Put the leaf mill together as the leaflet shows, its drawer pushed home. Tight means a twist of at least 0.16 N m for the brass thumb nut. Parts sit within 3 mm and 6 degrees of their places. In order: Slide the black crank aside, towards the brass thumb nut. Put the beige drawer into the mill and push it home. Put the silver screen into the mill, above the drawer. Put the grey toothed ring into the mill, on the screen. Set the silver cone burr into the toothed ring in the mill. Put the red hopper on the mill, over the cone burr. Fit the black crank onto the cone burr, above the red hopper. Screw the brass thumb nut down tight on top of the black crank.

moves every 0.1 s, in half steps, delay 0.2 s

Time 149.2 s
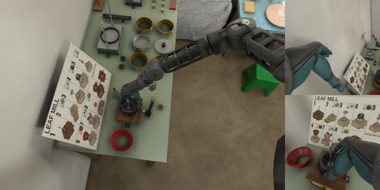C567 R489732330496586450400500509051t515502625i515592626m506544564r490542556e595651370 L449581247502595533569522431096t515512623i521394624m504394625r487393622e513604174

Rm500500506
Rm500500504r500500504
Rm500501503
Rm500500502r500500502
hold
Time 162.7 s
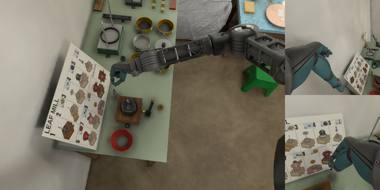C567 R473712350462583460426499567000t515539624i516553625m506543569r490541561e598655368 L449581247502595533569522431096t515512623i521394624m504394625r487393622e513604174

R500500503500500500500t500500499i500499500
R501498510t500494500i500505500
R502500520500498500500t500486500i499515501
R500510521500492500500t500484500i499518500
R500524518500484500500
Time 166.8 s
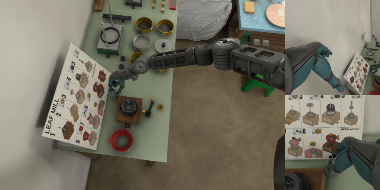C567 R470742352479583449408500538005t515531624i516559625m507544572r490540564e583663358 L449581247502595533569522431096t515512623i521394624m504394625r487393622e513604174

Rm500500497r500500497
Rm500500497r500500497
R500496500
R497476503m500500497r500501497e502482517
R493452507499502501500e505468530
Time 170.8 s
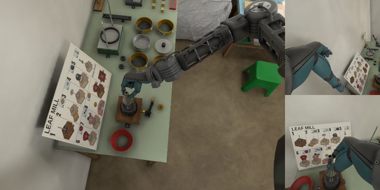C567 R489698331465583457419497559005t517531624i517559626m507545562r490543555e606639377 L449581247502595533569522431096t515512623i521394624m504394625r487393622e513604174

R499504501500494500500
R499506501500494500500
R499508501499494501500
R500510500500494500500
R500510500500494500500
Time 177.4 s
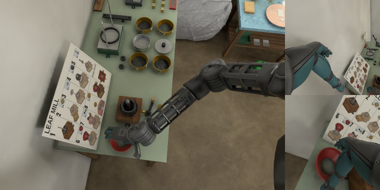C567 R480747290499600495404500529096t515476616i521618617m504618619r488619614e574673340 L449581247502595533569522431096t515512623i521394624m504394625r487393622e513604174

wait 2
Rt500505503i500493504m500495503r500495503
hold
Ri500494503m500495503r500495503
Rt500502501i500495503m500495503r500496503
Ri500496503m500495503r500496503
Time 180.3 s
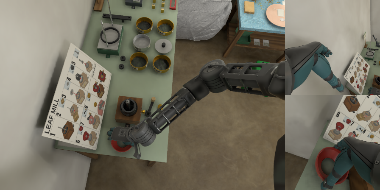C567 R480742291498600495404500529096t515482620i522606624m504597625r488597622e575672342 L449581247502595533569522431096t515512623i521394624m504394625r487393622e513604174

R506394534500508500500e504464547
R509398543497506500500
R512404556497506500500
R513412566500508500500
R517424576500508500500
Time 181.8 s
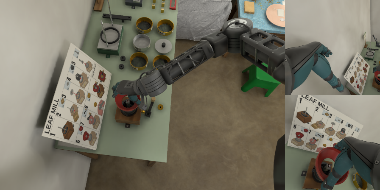C567 R487711328497600492409500542096t515481619i521605625m504597625r488597622e590653368 L449581247502595533569522431096t515512623i521394624m504394625r487393622e513604174

hold
R500500500
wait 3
R499502501
R499506501
R499508501499500499500
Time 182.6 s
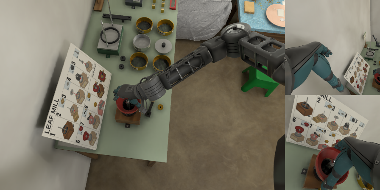C567 R487718328497600492409500542096t515481619i521605625m504597625r488597622e590654367 L449581247502595533569522431096t515512623i521394624m504394625r487393622e513604174

R497510500
R497510500
R499510501
R500510503
R499510501
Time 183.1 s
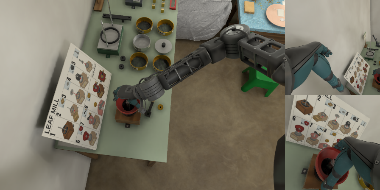C567 R487720328497600492409501542096t515481619i521605625m504597625r488597622e590655366 L449581247502595533569522431096t515512623i521394624m504394625r487393622e513604174

R500510500
R500510500
R500506500
R500500500
hold
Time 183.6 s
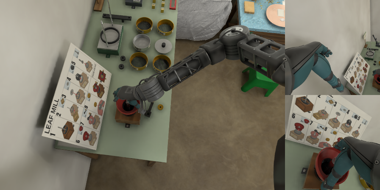C567 R487723329497600492409501542096t515481619i521605624m504596625r488596622e590656365 L449581247502595533569522431096t515512623i521394624m504394625r487393622e513604174

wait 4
Ri499496501
Rt500501500i499498500m500499500
Rt500499500i500501500m500501500r500501500
Rt499497498i500504498m500503500r500503500
Rt499496498i500506497m500505500r500505500
Rt505490493i500511493m500520494r500519494
Rt499493496m500517494r500518493
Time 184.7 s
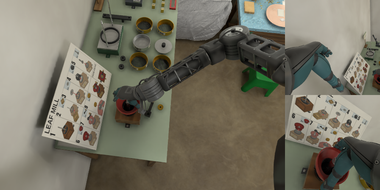C567 R487723329498600492409501542096t514478618i521608623m504600625r488599622e590656365 L449581247502595533569522431096t515512623i521394624m504394625r487393622e513604174

Rt499500499m500513494
Rt498505502r500506497
Rt500504502
R501498499t500502501
R501482499
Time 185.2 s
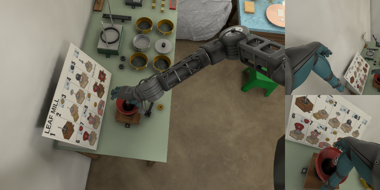C567 R487723329497600492409501542096t515476616i521617617m504618618r488618614e590656365 L449581247502595533569522431096t515512623i521394624m504394625r487393622e513604174

R500460500
R499448501
R500450500
R501468499
hold
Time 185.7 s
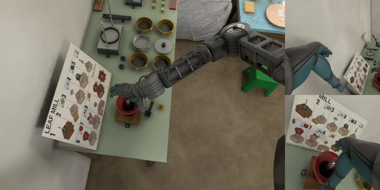C567 R487713329497600492409501542096t515476616i521617617m504618618r488619614e590653368 L449581247502595533569522431096t515512623i521394624m504394625r487393622e513604174

R500498500
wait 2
Rt500501501i499499501m500496501r500499500
Rt500504503i497496503m500476501r499486504
Rt501508505i496492505m501440485r500446497
Rt501510506i495490506m502436466r502428472
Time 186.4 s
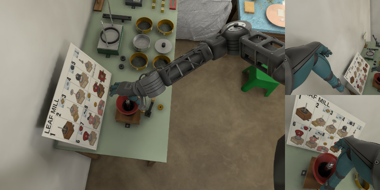C567 R487712328497600492409501542096t515478618i519615619m504601619r487609617e590653368 L449581247502595533569522431096t515512623i521394624m504394625r487393622e513604174

Rt502508504i497492504m502458460r503443454
Rt500505502m501484475r503476457
Rm501496490r501495478
Rm500498494r500499491
Rt499506501i500497501r500500497
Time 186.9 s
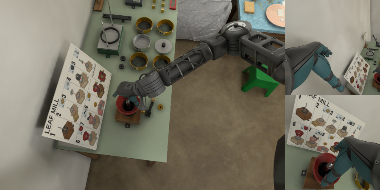C567 R487712328497600492409501542072t516488623i515606624m506544578r490540568e590653368 L449581247502595533569522431096t515512623i521394624m504394625r487393622e513604174

R513496499t500516501i500489502
R529492496t500516498
R536492495499504501500t500513493i500487496
R533496495499510501500t500512486i500489492
R533496495498520504500t500510486i500487484
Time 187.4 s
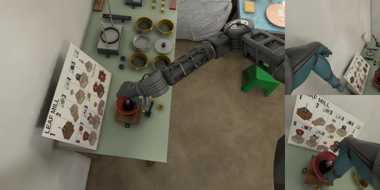C567 R492710328497600491410501543047t516506621i515592625m506544575r490540566e593651370 L449581247502595533569522431096t515512623i521394624m504394625r487393622e513604174

R537498494497528505500t501508490i501489486
R542500493497534505500t500505495i500496492
R542504493498536507500i500497497
R542508493498536507500t500503499i500501500
R542512493498536507500t501507499i501496500m500500498r500500498e513514494
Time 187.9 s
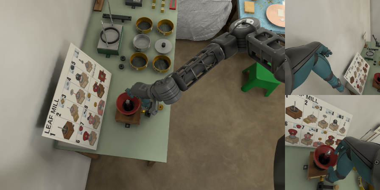C567 R501710326489599491424498565027t516518607i516577608m506544575r490540566e599652370 L449581247502595533569522431096t515512623i521394624m504394625r487393622e513604174

R537518494498536507500t500501500i500497499m500500499r500500499
R534526494498536507500t500504499i501493497m500500498r500500498
R530532495497536508500t500497500i500500499m500500501r500500501
R526536496497536508500
R521538497498536507500
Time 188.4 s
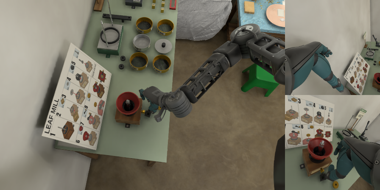C567 R511715325479598494450495587020t516522606i517572606m506544573r490540564e602658366 L449581247502595533569522431096t515512623i521394624m504394625r487393622e513604174

R517540495498536507500i500501501
R514540495498536507500
R513540497498536507500
R511540498498536507500e498532467
R510542499498536507500e495530467
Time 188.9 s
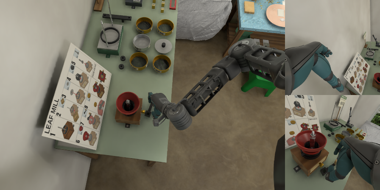C567 R515726324471596500482495598025t517519606i517575608m506544574r490540566e603669357 L449581247502595533569522431096t515512623i521394624m504394625r487393622e513604174

R510542499497534508500
R512542495497534508500
R513540497498536507500
R513538497498536507500
R519536497498534507500
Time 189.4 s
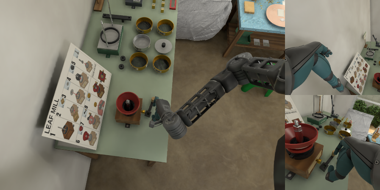C567 R518736323465593508516497599025t517519606i517575608m506544574r490540566e603678347 L449581247502595533569522431096t515512623i521394624m504394625r487393622e513604174

R523532496497528505500
R523522496498518504500e520518471
R521514497500510503500e525514477
R516508497e516508488
hold
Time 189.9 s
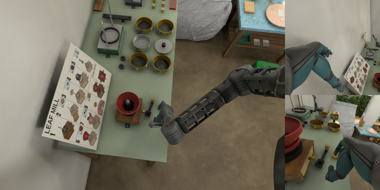C567 R524744323463592514537500593025t517519606i517575608m506544574r490540566e607683339 L449581247502595533569522431096t515512623i521394624m504394625r487393622e513604174

hold
R500500500
R500502500
R486512505e497506487
R468526509e490514471
R455534513500498500500e479514470
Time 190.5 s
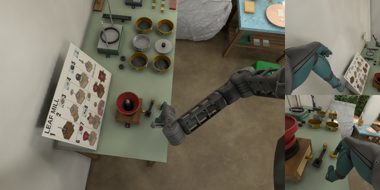C567 R523745323463592515537500593025t517519606i517575608m506544574r490540566e607684337 L449581247502595533569522431096t515512623i521394624m504394625r487393622e513604174

R448534517
R457526514
R473518508
R490518504
R499520501
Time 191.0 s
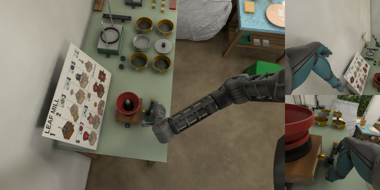C567 R513752326463592514536500593025t517519606i517575608m506544574r490540566e600686331 L449581247502595533569522431096t515512623i521394624m504394625r487393622e513604174

R500516500
hold
hold
Rt500503500i500497500
Rt500504500i500495500
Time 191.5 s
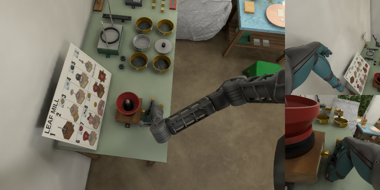C567 R512755326463592514536500593024t517520606i517574607m506544574r490540566e600687330 L449581247502595533569522431096t515512623i521394624m504394625r487393622e513604174

hold
Ri500496500
Rt500503500i500496500
Ri501496500
Rt501503500i501496500
Rt501503500i501496500
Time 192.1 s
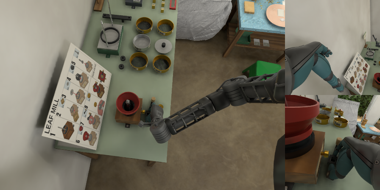C567 R512756326463592514536500593016t517525606i517568607m506544574r490540566e600687330 L449581247502595533569522431096t515512623i521394624m504394625r487393622e513604174

Rt500501499i500499499
Rt500504498i500496498m500500497r500500498
Rt500508497i501492497r500500497
Ri501492497m500500497
Rt501509497i502490496m500500497r500500497
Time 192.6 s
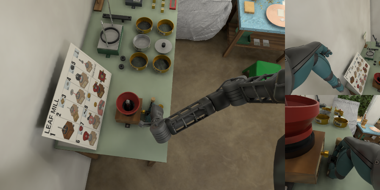C567 R512756326463592514536500593013t517527606i518566607m506544572r490540563e600687330 L449581247502595533569522431096t515512623i521394624m504394625r487393622e513604174

Rm500500497r500500497
Rm500500497
R501498499i501490496m501500497r500500497
R511480498
R523458499m500500497r500501497
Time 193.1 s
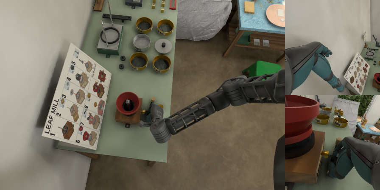C567 R512755326463592514536500593013t518527607i518566608m506544567r490540559e600687330 L449581247502595533569522431096t515512623i521394624m504394625r487393622e513604174

R538434498500496500500e536486535
R551416495500494500500m500500497e545480545
R556408493501490499500t500509496m500501498r500501499e548476548
R556406493501488499500e544474547
R550402493504488499500e535472546
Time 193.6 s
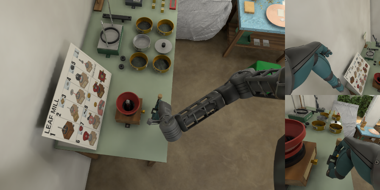C567 R523737325462592513532500595013t518527607i517566608m506544563r490542557e610683340 L449581247502595533569522431096t515512623i521394624m504394625r487393622e513604174

R541400495504488499500e526472541
R516400497503486500500
R486402499503486500500e505508488
R447424507503488500500e480528462
R417454509501488499500
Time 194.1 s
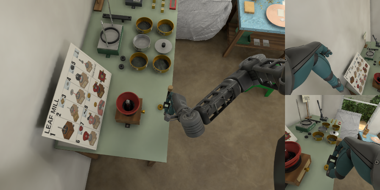C567 R530710325461592510520498598013t518527607i517566608m506545563r490542556e616678347 L449581247502594533569522431096t515512623i521394624m504394625r487393622e513604174

R396478515503488500500
R390496515503488500500
R392512511503488500500e424498487
R393516512501490501500e427494487
R409518512501494501500
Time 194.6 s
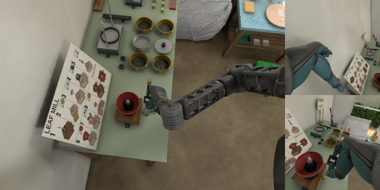C567 R504705327461592508509495599013t518527607i517566608m506545563r490542556e598681341 L449581247502595533569522431096t515512623i521394624m504394625r487393622e513604174

R432516507
R460510503
R484504500
hold
Rt499508497i502489495r500501499
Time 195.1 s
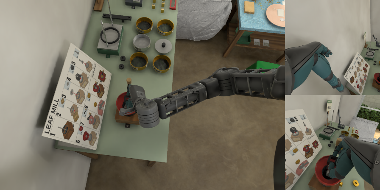C567 R488708329461592507506495600013t518527607i517566608m506545563r490542556e587680337 L449581247502595533569522431096t515512623i521394624m504394625r487393622e513604174

hold
hold
R500502500
R500506500
R501510501499498501500
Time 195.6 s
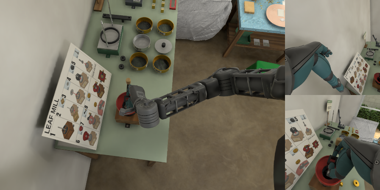C567 R488709329461592507506495600013t517527607i517566608m506545563r490543555e587680338 L449581247502595533569522431096t515512623i521394624m504394625r487393622e513604174

R501512501
R501510501
R500510500499500499500
R500510500
R500512500
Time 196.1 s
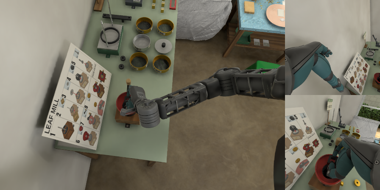C567 R488712329460592506506496600013t517527607i517566608m506545563r490543555e589681338 L449581247502595533569522431096t515512623i521394624m504394625r487393622e513604174

R500512500
R500512500
R500510500
R501510499
R501510499
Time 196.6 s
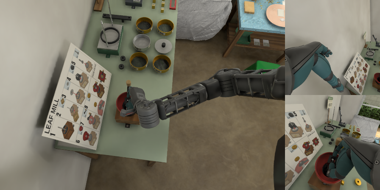C567 R488715329461592506506496600013t517527607i517566608m506545563r490543555e589681337 L449581247502595533569522431096t515512623i521394624m504394625r487393622e513604174

R500512500
R500512500
R500512500
R500510500
hold
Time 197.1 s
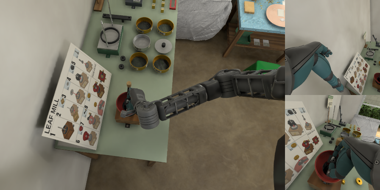C567 R488718329461592506505496600013t517527607i517566608m506545563r490543555e590682336 L449581247502595533569522431096t515512623i521394624m504394625r487393622e513604174

R501500499
hold
hold
hold
hold
hold
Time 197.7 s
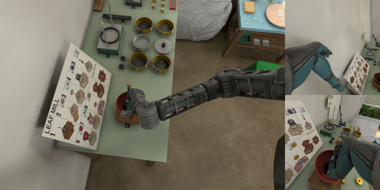C567 R488718329461592506505496600013t517527607i517566608m506545563r490543555e590682336 L449581247502595533569522431096t515512623i521394624m504394625r487393622e513604174

R500500500500494500500
R500500500500490500500
R501500501500488500500
R500500500501488501500
R500500500501492501500
hold
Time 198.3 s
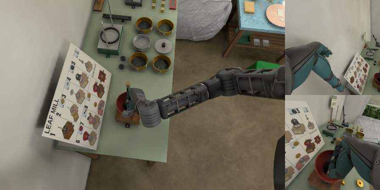C567 R488718329460592502497496600013t517527607i517566608m506545563r490543555e592681339 L449581247502595533569522431096t515512623i521394624m504394625r487393622e513604174

hold
Rt500504498i501494497
Rt501500500i500499500
Rt500498500i500502500
Rt499495501i499504500
Rt498491500i499511499m500499503r500499503
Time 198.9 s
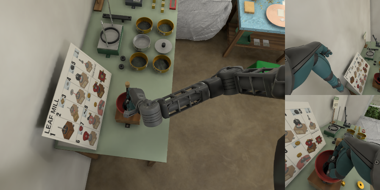C567 R488718329460592502496496600014t517527607i517566608m506545563r490543555e592681339 L449581247502595533569522431096t515512623i521394624m504394625r487393622e513604174

Rt498492500i499510499m500500506r500499505
Rt500495499i500506499m500500506r500499506
Ri500501500m500500506r500499505
Rm500499505r500499505
Rm500499504r500499504
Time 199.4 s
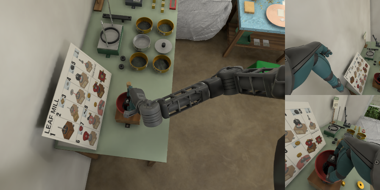C567 R488718329460592502496496600028t516517607i516577607m506544569r490542561e592681339 L449581247502595533569522431096t515512623i521394624m504394625r487393622e513604174

R500488500i500499500
R500468500
R500454500m500500501
R500452500
R500464500
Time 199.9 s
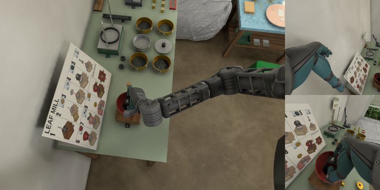C567 R488713329460591502496496600027t516517606i516576607m506543574r490541566e592680340 L449581247502595533569522431096t515512623i521394624m504394625r487393622e513604174

R500482500
hold
hold
hold
Rt500500501i500501502
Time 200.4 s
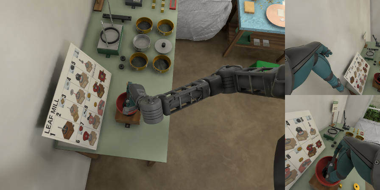C567 R488707329460592502496496600027t516517607i516576608m506543574r490541566e591680340 L449581247502595533569522431096t515512623i521394624m504394625r487393622e513604174

Rt501496508i498507510
Rt501487515i498518516
Rt497477515i499523513
Rt499476508i501517506
Rt499485502
Ri501504499
Rt499498499
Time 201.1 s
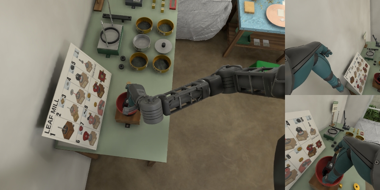C567 R488707329460592502496496600068t516490624i515603625m506543574r490541566e591680340 L449581247502595533569522431096t515512623i521394624m504394625r487393622e513604174

hold
R508500501t500511501i500489501
R525502502t500517501i500488500e519496515
R532504503499498499500t500516501i500489500
R528506502t500513500i500490499
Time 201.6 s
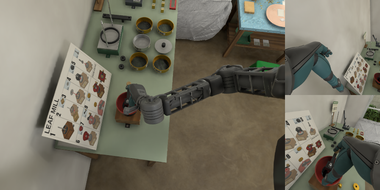C567 R491707329460591502496496600054t515498624i515593626m506543574r490541566e592680341 L449581247502595533569522431096t515512623i521394624m504394625r487393622e513604174

R523508501501494499500t500514500i500488500
R521512503502490496500t500507500i500488500
R526518509505482493500t500504500i500495500
R532526512505474490500t500502500i500497500
R539532514505470488500
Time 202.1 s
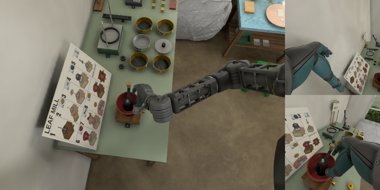C567 R498710330463593500488495599031t515515624i515578625m506543574r490541566e600678346 L449581247502595533569522431096t515512623i521394624m504394625r487393622e513604174

R540536515505468488500i500496500
R537538515506468489500t501510498i501488498m500500498r500500498
R536540516508468488500t500504500i500496500m500500499r500499500e534458545
R534540518506468486500t499499500i499504500m500500501
R536540519505468488500m500500501
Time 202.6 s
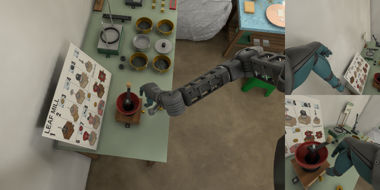C567 R508720334474596496459492591019t516522623i516569624m506543573r490540565e611669357 L449581247502595533569522431096t515512623i521394624m504394625r487393622e513604174

R537540518505468488500t500497500r500500501
R537538518505468488500
R536536519506468489500
R539536519506466489500
R541534519506466486500
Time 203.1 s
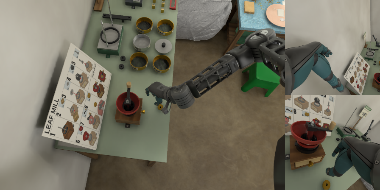C567 R519731339487599496433494574027t515518624i515576625m506543574r490540566e618658367 L449581247502595533569522431096t515512623i521394624m504394625r487393622e513604174

R543530518506468486500
R542526517505472488500
R539520514505476490500
R533514513503482495500
R525510510
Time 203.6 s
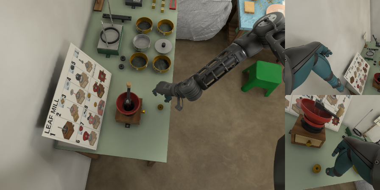C567 R530739344499600499414499552027t515518624i515576625m506543574r490540566e621646373 L449581247502595533569522431096t515512623i521394624m504394625r487393622e513604174

R517506507500498497500
R507502502
R503500500500500500500
hold
hold
